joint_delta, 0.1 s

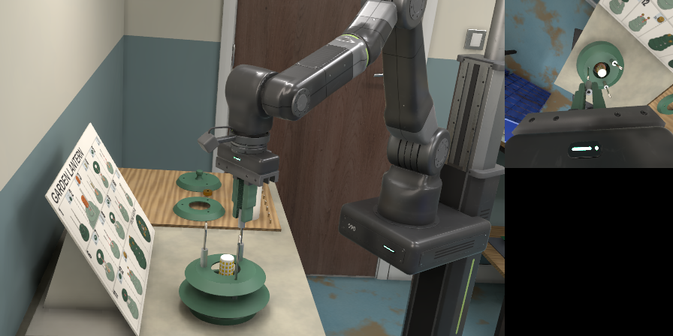R joints -17 43 63 0 74 7, 643 107 1036, -1 0 -100, 17 -99 0, 11. Torso joints 483. Base. Camera 1223 917 1478, -56 -76 -34, -82 56 9

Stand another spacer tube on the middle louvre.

R498511501502485491495 B500500500
